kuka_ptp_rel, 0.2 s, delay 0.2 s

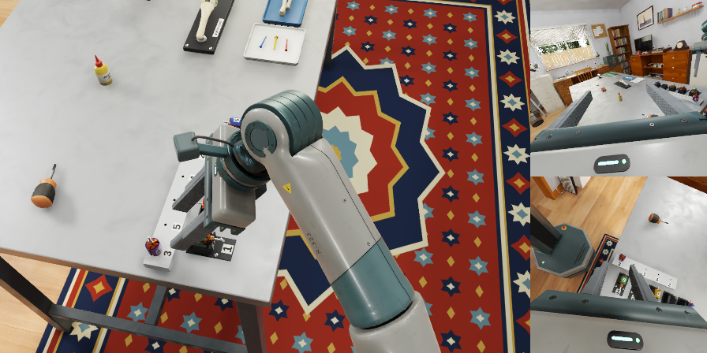R joints 54 38 -36 102 -87 100 -49, 581 -163 936, -10 55 -83, 98 21 2, 50. L joints 8 39 15 128 -107 51 -19, 611 313 1058, 82 -57 -7, -57 -82 -8, 128. Torso joints 660. Camera 268 -357 1585, 53 11 -84, 16 -99 -3

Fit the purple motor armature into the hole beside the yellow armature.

R: PTP_REL {A1 -0.38, A2 -0.23, A3 -0.32, A4 -0.12, A5 -0.50, A6 -0.45, A7 -0.21}
L: PTP_REL {A1 -0.01, A2 0.00, A3 0.01, A4 -0.05, A5 0.05, A6 -0.02, A7 -0.05}
